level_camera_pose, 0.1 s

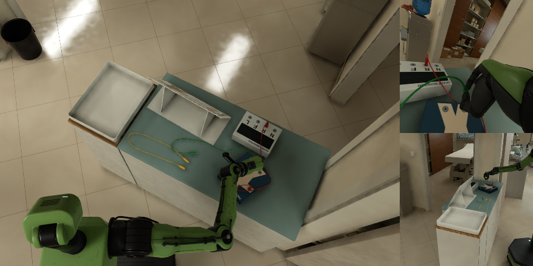R 308 1545 509, 22 93 29, 92 -29 25, 1, tips 18 34 106, 19 57 108, 7 45 63, -10 43 56. Base. Camera 2526, 3 92 39, 100 -3 0
R577886377522593529592471525001t500500500i500500500m500500500r500500500 B500500500

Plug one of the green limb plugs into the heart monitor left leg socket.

R579893383511586550598482511000t501508496i501492495
